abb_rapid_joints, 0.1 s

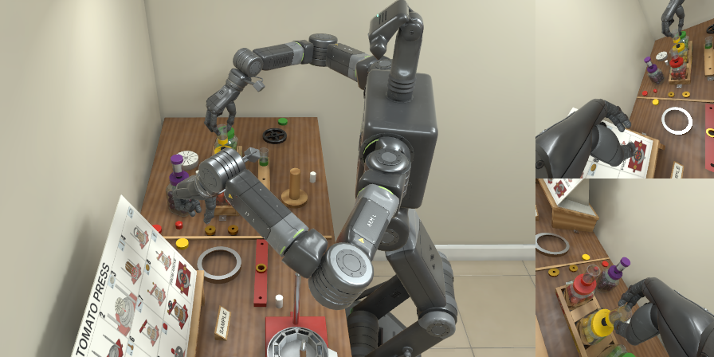R joints 76 53 -72 105 77 -62 11, 495 -177 224, 0 0 -100, 76 65 0, 23, tips 15 27 124, 23 65 125, 5 65 125, -10 43 56, -22 42 51. L joints 89 79 -68 111 99 -73 -1, 418 331 333, 0 0 -100, -82 57 0, 26, tips 14 -26 124, 24 -67 125, 6 -67 125, -10 -40 66, -22 -39 60. Torso joints 387. Base. Camera 111 1220 1191, 13 -77 -63, -99 -17 0
T_ROB_R: MoveAbsJ [76.3,53.2,-71.8,105.1,77.4,-62.3,10.8], vmax, fine, tool0;
T_ROB_R: g_MoveTo 22.9;
T_ROB_R: Set_thumb [15.2,27.3,123.9];
T_ROB_R: Set_index [23.4,65.4,125.4];
T_ROB_R: Set_middle [5.0,65.0,124.8];
T_ROB_R: Set_ring [-10.2,43.0,55.6];
T_ROB_R: Set_little [-22.0,42.0,50.7];
T_ROB_L: MoveAbsJ [88.9,79.0,-67.7,110.9,98.5,-72.6,-1.2], vmax, fine, tool0;
T_ROB_L: g_MoveTo 25.7;
T_ROB_L: Set_thumb [14.4,-26.4,124.2];
T_ROB_L: Set_index [23.7,-66.9,125.4];
T_ROB_L: Set_middle [6.2,-67.2,125.2];
T_ROB_L: Set_ring [-10.2,-39.9,65.9];
T_ROB_L: Set_little [-21.6,-38.7,59.5];
Set_torso [386.7];
Set_base [0.0,0.0,0.0];

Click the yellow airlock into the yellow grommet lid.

T_ROB_R: MoveAbsJ [76.2,53.5,-71.7,105.5,77.4,-62.2,10.8], vmax, fine, tool0;
T_ROB_R: g_MoveTo 8.1;
T_ROB_R: Set_thumb [17.5,60.0,110.1];
T_ROB_R: Set_index [20.9,47.1,119.1];
T_ROB_R: Set_middle [5.1,49.0,117.7];
T_ROB_R: Set_ring [-10.3,43.2,55.5];
T_ROB_R: Set_little [-21.6,42.0,50.5];
T_ROB_L: g_MoveTo 26.2;
T_ROB_L: Set_thumb [14.6,-26.2,124.2];
T_ROB_L: Set_index [23.7,-67.0,125.4];
T_ROB_L: Set_middle [6.2,-67.1,125.3];
T_ROB_L: Set_ring [-10.2,-39.8,65.9];
T_ROB_L: Set_little [-21.3,-38.7,59.5];
